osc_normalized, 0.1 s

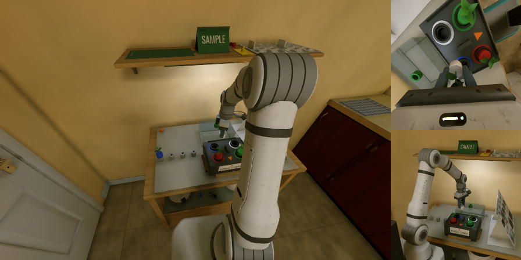R 538 -66 220, 1 0 -100, -92 39 -1, 33. Base. Camera 6 142 750, 73 -7 -68, -10 -100 0

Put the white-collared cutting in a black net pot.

[-0.005, -0.153, -0.020, 0.006, 0.000, -0.047, 0.41, 0.000, 0.000, 0.000]
